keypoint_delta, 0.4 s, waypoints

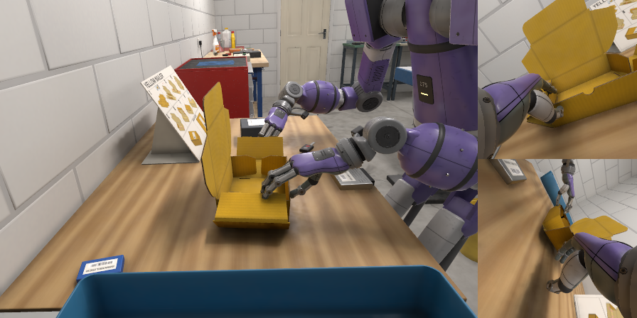R 67 374 952, -52 84 -16, -12 -26 -96, 48, tips 15 15 124, 21 78 125, 4 79 125, -12 79 122. L 103 349 602, -35 93 12, 94 34 6, 47, tips 20 -46 120, 21 -104 125, 7 -113 124, -14 -113 120. Base. Camera 1210, -2 39 92, 100 4 0

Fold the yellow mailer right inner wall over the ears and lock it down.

R470503508493495518494502507t500500500i500500500m500500501r500500500 L497508499504499503511506503t500499500i500498499m498503501r501511503 B500500500
